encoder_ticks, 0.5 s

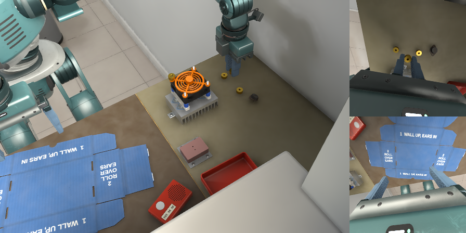R joints 102 12 -84 92 -78 98 -99, 417 13 988, 0 0 -100, 0 -100 0, 110. L joints 75 90 -80 92 90 -84 88, 374 546 849, 1 0 -100, 100 -7 1, 18. Torso joints 311. Base. Camera 872 147 1459, -57 23 -79, 49 86 -10
3206,2190,1090,3094,1159,3162,921,110,2900,3067,1138,3094,3068,1088,3052,18,311,0,0,2048

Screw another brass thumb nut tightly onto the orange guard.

3206,2190,1090,3094,1159,3162,921,110,2958,3022,1230,3157,3077,935,3485,15,311,0,0,2048
